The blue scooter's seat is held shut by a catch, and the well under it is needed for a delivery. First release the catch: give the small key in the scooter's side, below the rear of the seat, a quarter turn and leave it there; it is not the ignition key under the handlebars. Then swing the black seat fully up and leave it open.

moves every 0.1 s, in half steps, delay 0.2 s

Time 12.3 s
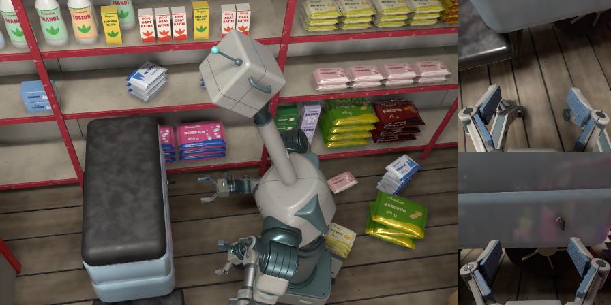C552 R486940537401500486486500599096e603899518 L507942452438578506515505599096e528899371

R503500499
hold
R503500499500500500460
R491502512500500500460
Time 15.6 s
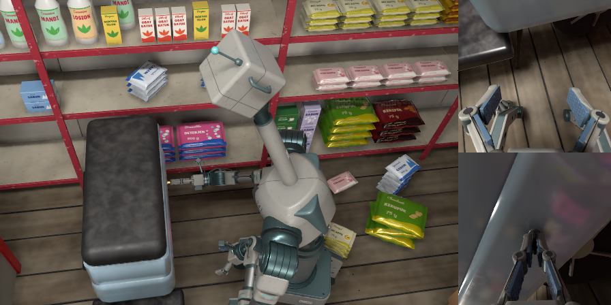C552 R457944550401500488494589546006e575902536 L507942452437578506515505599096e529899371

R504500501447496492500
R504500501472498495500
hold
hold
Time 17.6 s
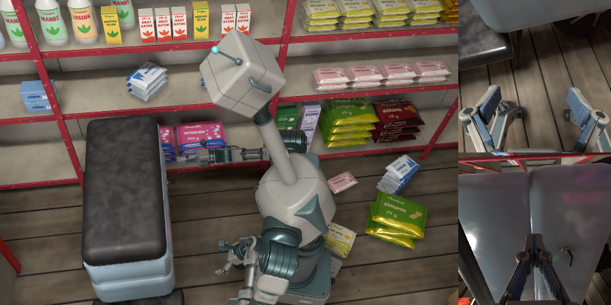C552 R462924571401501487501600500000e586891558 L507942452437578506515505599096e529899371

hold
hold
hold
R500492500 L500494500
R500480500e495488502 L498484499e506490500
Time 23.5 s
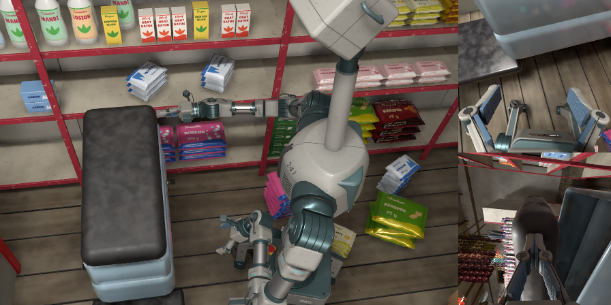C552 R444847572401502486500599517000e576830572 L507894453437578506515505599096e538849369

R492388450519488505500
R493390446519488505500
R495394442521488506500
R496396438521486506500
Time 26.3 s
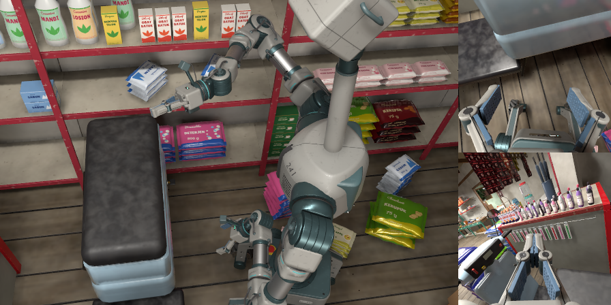C552 R456736467418500442445534577000e531741570 L507895452437578506515505599096e538850370

R515480396516490513500
R514482398516490513500
R516486399516490513500
R516492399516490515500
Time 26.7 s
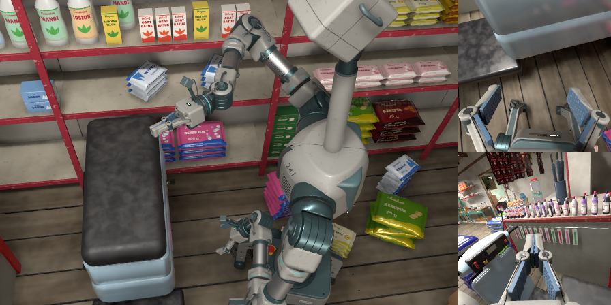C552 R459732445423500437438519576000e522733554 L507895452437578506515505599096e538850370

R514496398514490514500
R514498398514490514500
R516502399514490514500
R518506400514490514500
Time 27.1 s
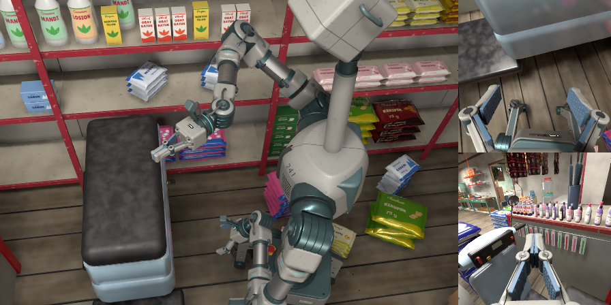C552 R462731425427500432432506573000e517728541 L507895452437578506515505599096e538850370

R518508410512490513500
R517510423510492513500
R514508441509494510500
R514506454505496508500
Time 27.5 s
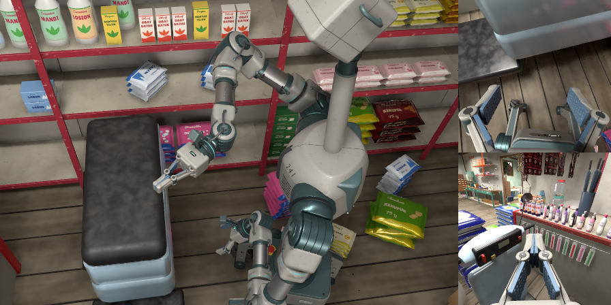C552 R466733401432500426427490567000e512725519 L507895452437578506515505599096e538850370

R510504468504496506500
R508502479503498503500
R505498493501498503500
hold
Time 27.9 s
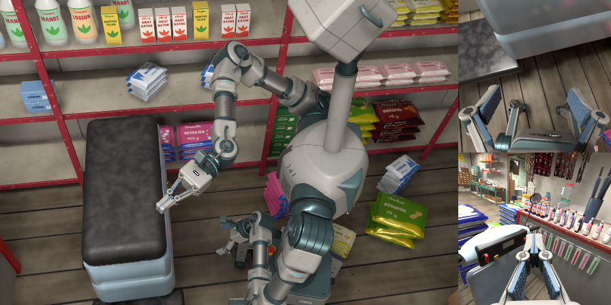C552 R468735392434500425426484565000e511725513 L507895452437578506515505599096e538850370

R503496503
hold
hold
hold
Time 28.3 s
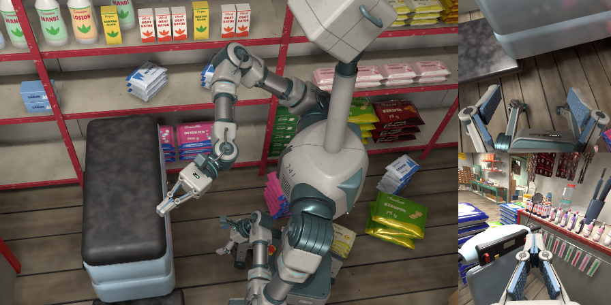C552 R468735391435500424425482564000e511725512 L507895452437578506515505599096e538850370

R503498503
R504498506
hold
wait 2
R523498507
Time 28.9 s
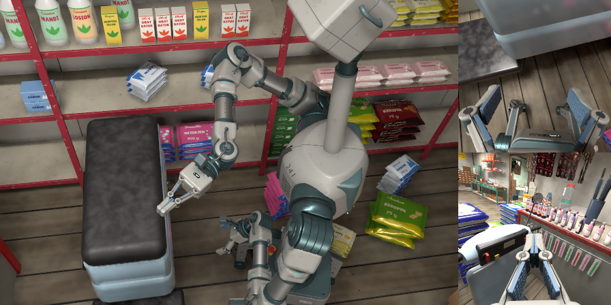C552 R468735391435500424425482564000e511726512 L507895452437578506515505599096e538850370

R544498515
R563498527
R569502538500502500540
R569508548500500500540
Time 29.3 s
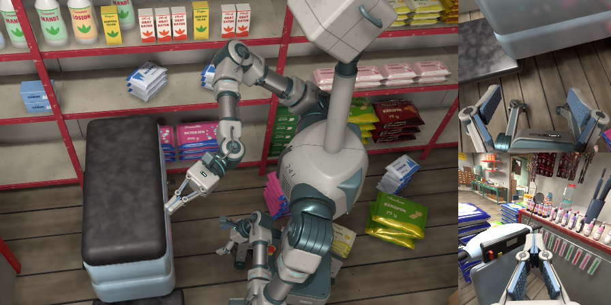C552 R476736394435500424425482564000e513724515 L507895452438578506515505599096e538850370

R564512557500500500540
R560512562500500500540
R558512559500500500540e519490546
R551510550500500500540
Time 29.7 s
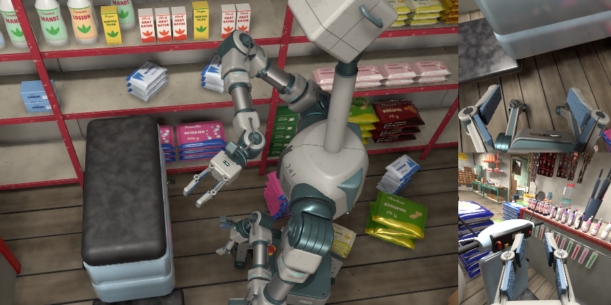C552 R488738404435499424425482564041e515722522 L507895452438578506515505599096e538850370

R539508537501500498529
R521504519
hold
hold
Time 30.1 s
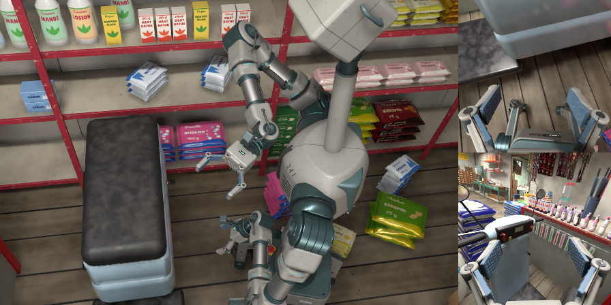C552 R497740414435500424425483564096e518720531 L507895452437578506515505599096e538850370

hold
R491498522495504496460
R478498545490506492460
R464500570485508488460
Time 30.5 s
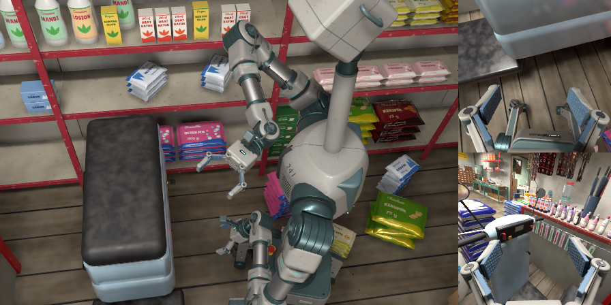C552 R497740414435500424425483564096e518720531 L507895452437578506515505599096e538850370

R456502586482512485460
R454502591481512482460
R452500591479512481460
R453502589481512484470
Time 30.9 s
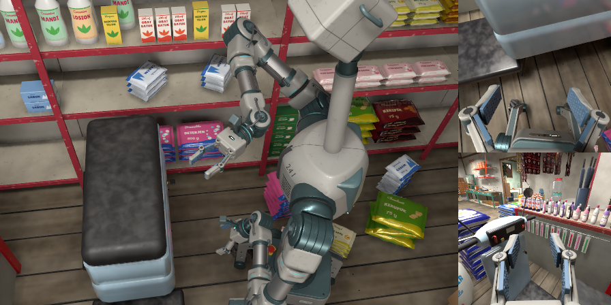C552 R488741429429499429429498571039e519727544 L507895452438578506515505599096e538850370

R451502588481514484500
R451500588481514482500
R453502589479512481500
R463508591481512484500
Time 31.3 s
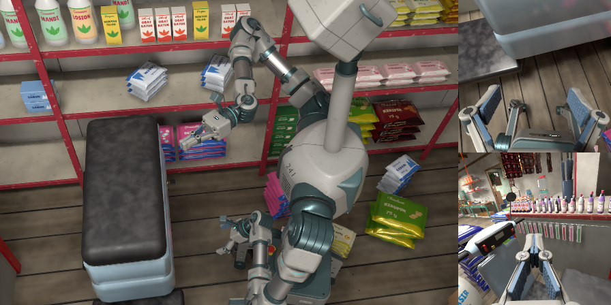C552 R476742449423499436437518576000e524738562 L507895452438578506515505599096e538850370

R471516592482512486500
R481524593481512488500
R487530594481510488500
R491534595481510488500
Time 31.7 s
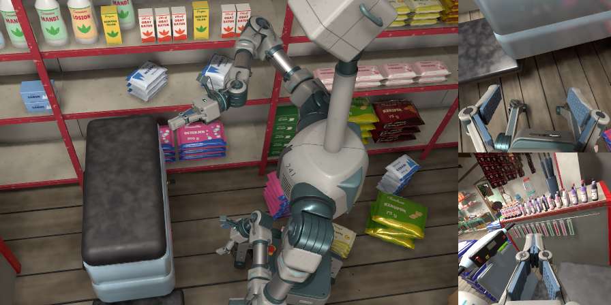C552 R468745469418500443447536577000e534748575 L507895452438578506515505599096e538849370

R490536593483510489500
R491540589483510489500
R490544586481510488500
R491548584480512490500
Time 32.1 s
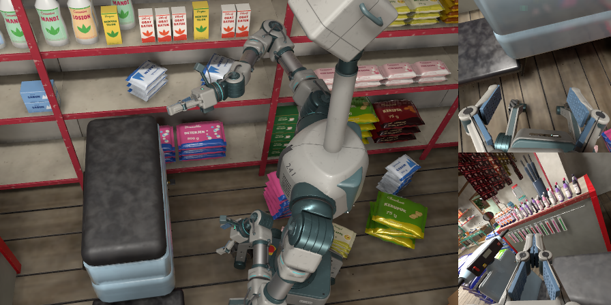C552 R465755493413500450457552574000e552762589 L507895452438578506515505599096e538849370

R489550584482512491500
R490554582482510491500
R491556578479510492500
R493562574479510492500
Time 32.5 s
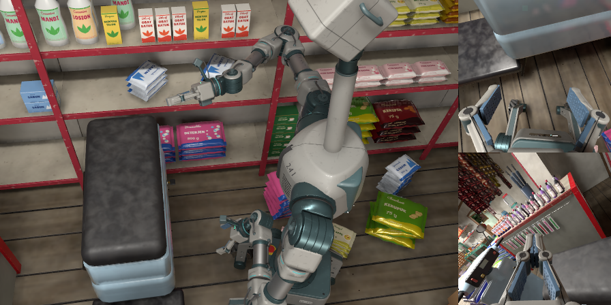C552 R462765510410500457466563570000e563769593 L507895452438578506515505599096e538850370

R491564572481510493500
R490566571481510493500
R490568569481510493500
R492572565481512495500
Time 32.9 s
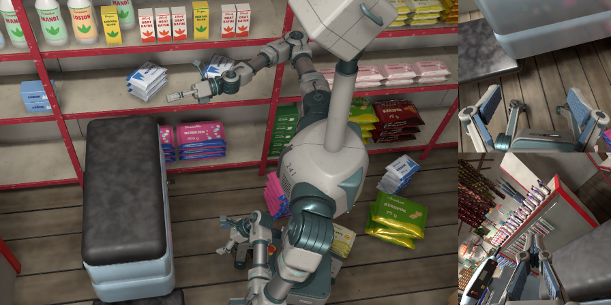C552 R460780527407500463475575561000e574776594 L507895452438578506515505599096e538849370

R492574559481512495500
R493578557479510494500
R492580555479510494500e503526497
R493582551480510496500
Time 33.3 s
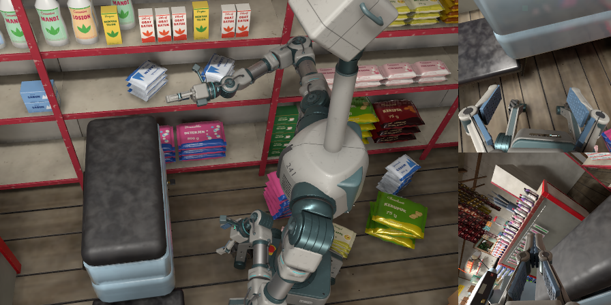C552 R457799543404500471485586550000e580783594 L507895452438578506515505599096e538849370

R494582549480510496500
R495586545479508494500
R495586541478506496500
R494590538480506496500
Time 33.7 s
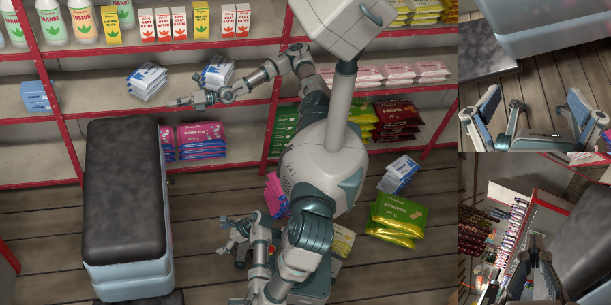C552 R456819554403500478492593537000e580790593 L507895452438578506515505599096e538850370

R494592536480508496500
R496590537480506496500
R496590539480506496500
R494588543480506496500e469538481
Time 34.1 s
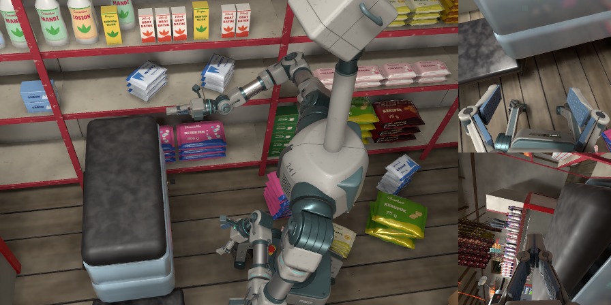C552 R455837562402500482495597524000e578798591 L507895452438578506515505599096e538850370

R492588542480504496500
R484584537482504497500
R476582527484504496500
R471566514486504497500
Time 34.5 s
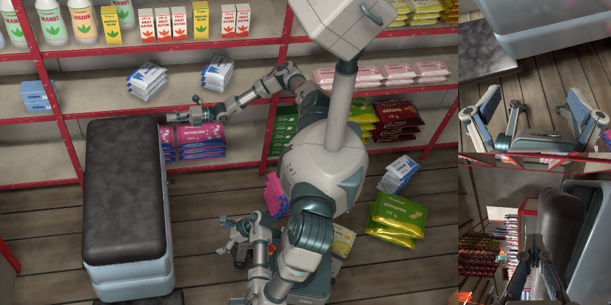C552 R453857571401500484498600509000e572807587 L507895452437578506515505599096e538850370

R468544505490504498500
R470520499
R477504498
R482494495
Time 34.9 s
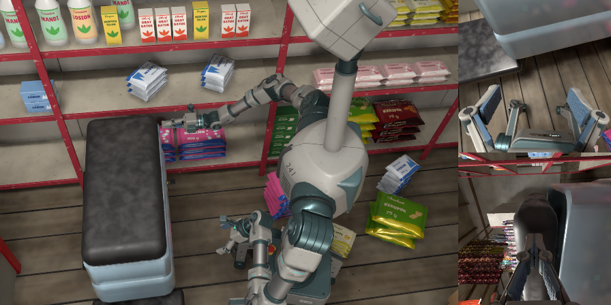C552 R446871574401500486500600500000e560817578 L507895452438578506515505599096e538850370

R487494495
R493496497
hold
R496496499
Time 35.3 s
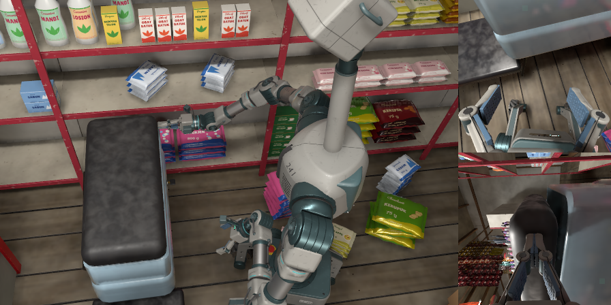C552 R443871573401500487500600500000e558817577 L507895452437578506515505599096e538850370

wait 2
R491496496
R486494497
R482484495502500501500
R482470495504500500500
R479448492507498503500
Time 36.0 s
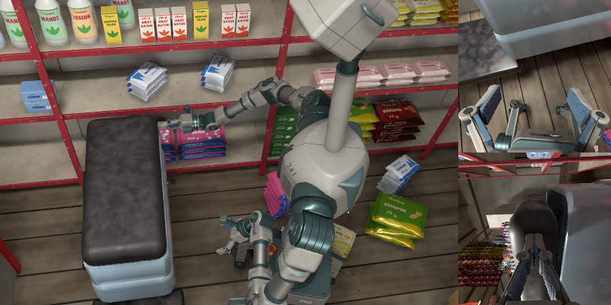C552 R443871573401500487500600500000e557817577 L507894452437578506515505599096e538850370

R478424489510498506500
R480402486514498508500
R479386481517496507500
R482378476519494507500
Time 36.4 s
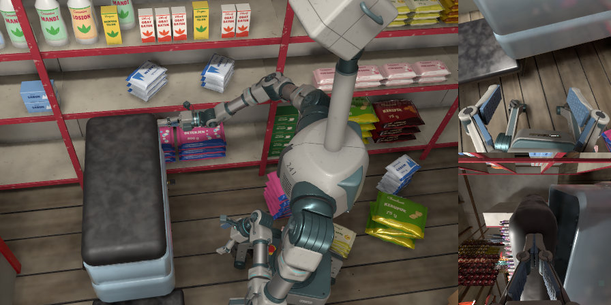C552 R443863573401503486502600507000e562812582 L507894453437578506515505599096e538850370

R481374471520494510500
R483376467520494510500
R482378463520494510500
R484378457520494510500
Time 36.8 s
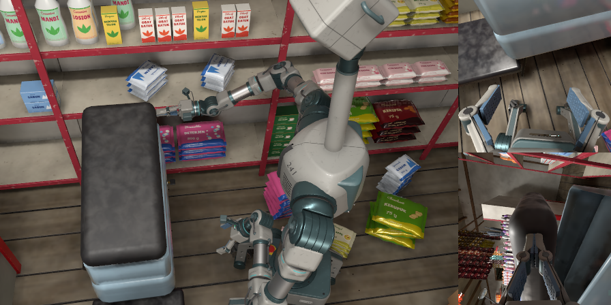C552 R443845570401503484500598519000e568805587 L507894452437578506515505599096e538849369

R486378454520494510500
R485380451520494510500
R486380447522492511500
R488382442522490511500
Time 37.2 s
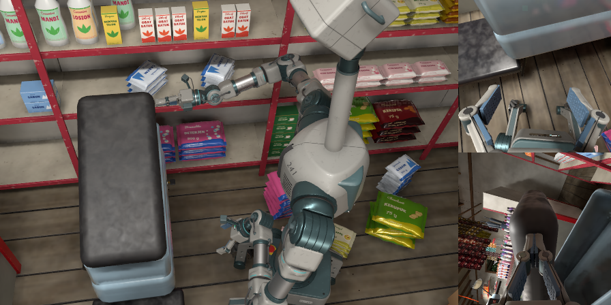C552 R444821562402503480495594534000e573796591 L507894452437578506515505599096e538849369

R490384438521488508500
R490388436521488508500
R492390432520490510500
R492394428520490510500
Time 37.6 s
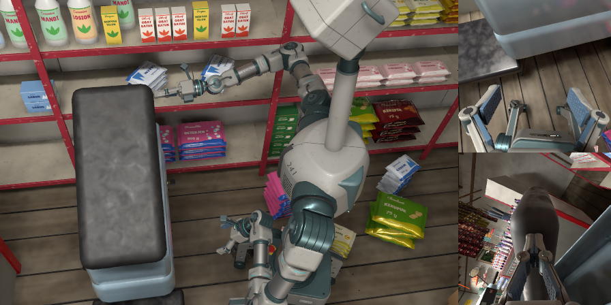C552 R445802553403502474490589545000e572786593 L507894452437578506515505599096e538849369

R492398426520490510500e470442499
R494402422522488511500e469440497
R494406421521488512500e468444494
R496410417519488512500
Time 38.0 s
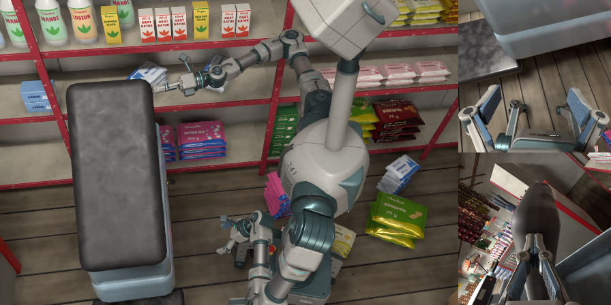C552 R447780538406502467481580558000e568769594 L507895452437578506515505599096e538850369

R496414417520490510500
R497418413520490510500
R498422411519490512500
R499426409519488512500
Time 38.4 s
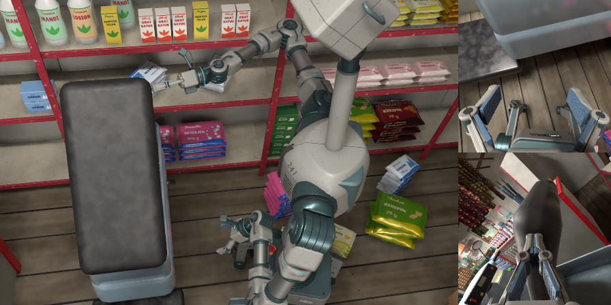C552 R449765524408501461473570566000e564760592 L507894452437578506515505599096e538849369

R500430408519488512500
R500434406519490512500
R501438404517492511500
R502442402517490511500e460436454
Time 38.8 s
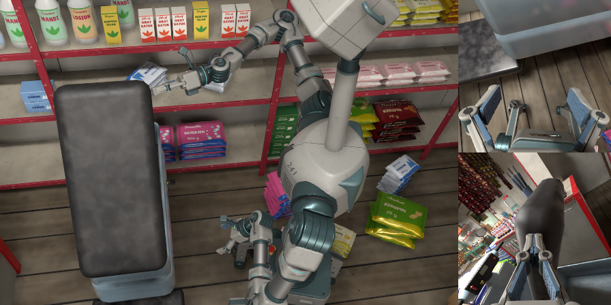C552 R452751505411501454463559572000e556747587 L507894452437578506515505599096e538849369

R502446402518490514500e461438451
R502450400518490514500
R503454398516490513500
R503458398516490513500
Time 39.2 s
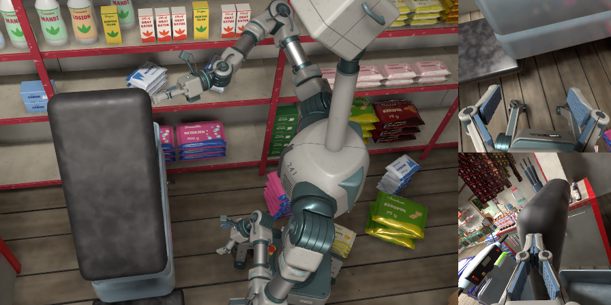C552 R455741485415501448454546576000e549733577 L507894452437578506515505599096e538850370

R506462397516490513500
R506466397516492513500
R506468395516492513500
R506472395516490513500e473456421
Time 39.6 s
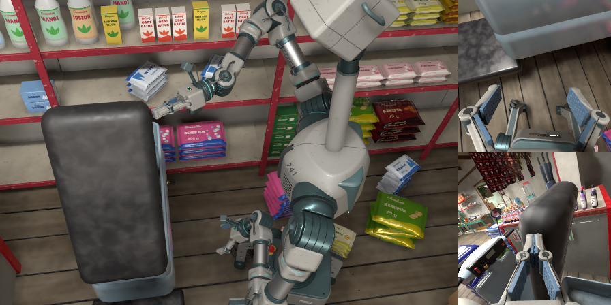C552 R458733464419500441444532577000e541721564 L507894452437578506515505599096e538849370

R506476395516490515500e475462420
R506482395516492515500
R506486395516492515500
R508490396514490514500
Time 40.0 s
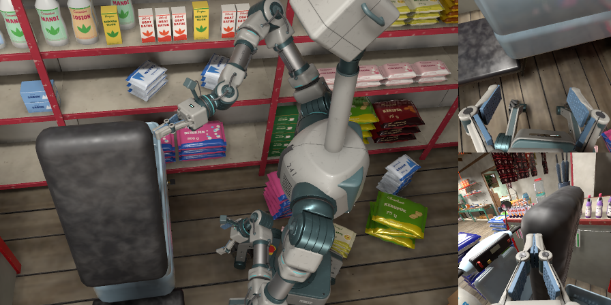C552 R462729441423501436437517575000e536711548 L507895452437578506515505599096e538850370

R508494396514490514500
R510498397513492516500
R511502399513492516500
R512504408514492514500
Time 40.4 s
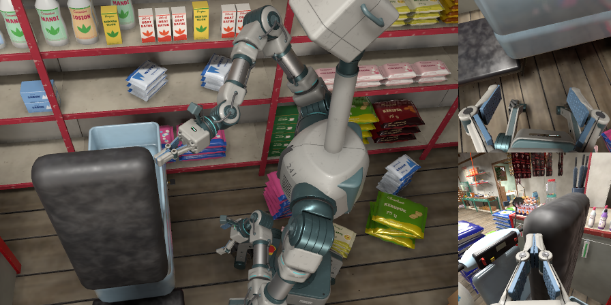C552 R465728416429500430430500571000e531706524 L507895452437578506515505599096e538850370

R513506422512492513500
R512504440509494510500
R511506455506496507500
R509502471504496506500e497502469
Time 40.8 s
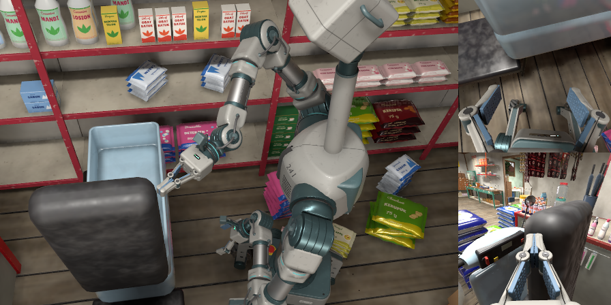C552 R468730398433500426427488567000e529705512 L507895452437578506515505599096e538850370

R507502481
hold
R504496500499500502500
hold
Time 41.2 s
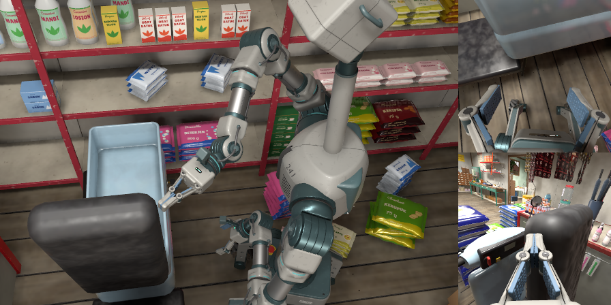C552 R470731391435500424425483564000e529705505 L507895452437578506515505599096e538850370

hold
R523498507
R544498515
R563498527
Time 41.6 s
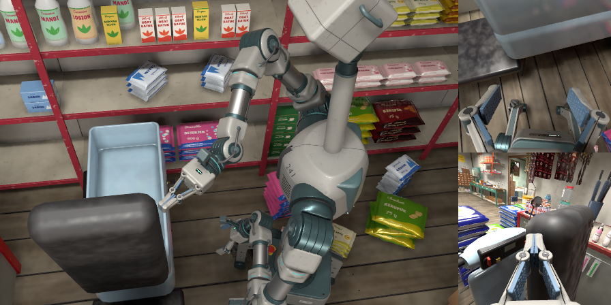C552 R470732390435500424425483565000e530705505 L507895452438578506515505599096e538850370

R571502538500500500540
R569506548500500500540
R564512557500500500540
R560516560501500498540e508500557
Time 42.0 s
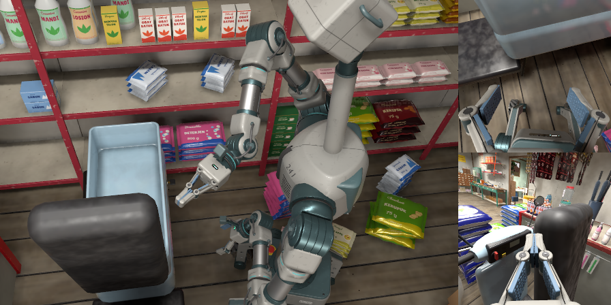C552 R483732397435499424425483564008e536700512 L507895452437578506515505599096e538850370

R559514557501500498540e504506557
R549510549500500500540
R537508536500500500527
R522504519
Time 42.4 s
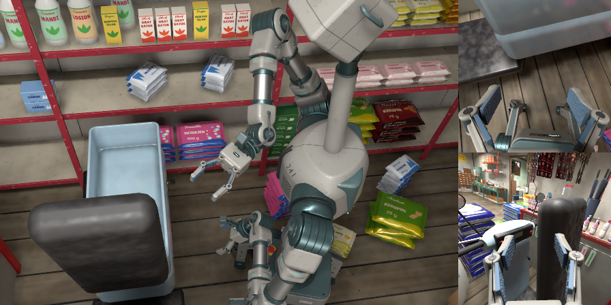C552 R494735408435500424425483564069e537700522 L507895452438578506515505599096e538850370

hold
hold
hold
hold
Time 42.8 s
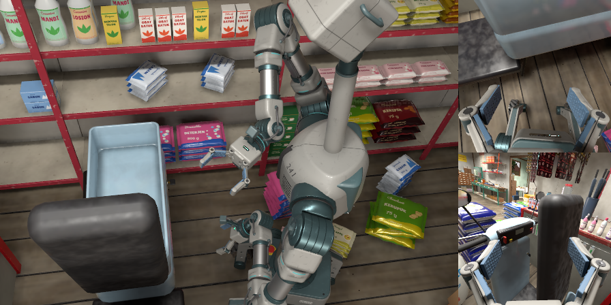C552 R499736413435500424425483564096e539700526 L507895452437578506515505599096e538850370

hold
hold
hold
hold
